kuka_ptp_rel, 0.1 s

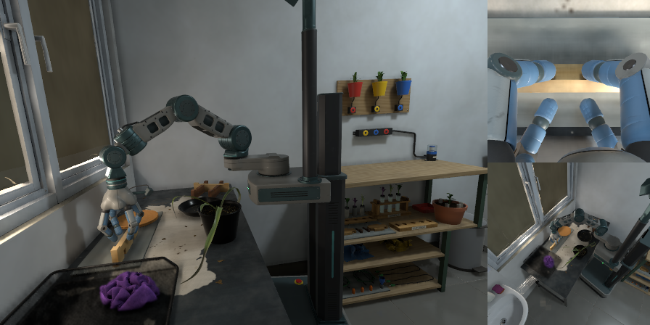R joints -1 -38 53 74 0 53 -16, 599 309 65, 0 0 -100, 56 83 0, 47, tips 0 -33 158, 33 0 158, 0 33 157, -33 0 158. Torso joints 581. Base. Camera 161 1067 424, 3 -98 -18, -100 -2 -5

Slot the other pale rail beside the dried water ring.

PTP_REL {A1 -0.07, A2 0.11, A3 0.56, A4 -0.08, A5 0.00, A6 -0.47, A7 -0.04}
GRIP(46.5)
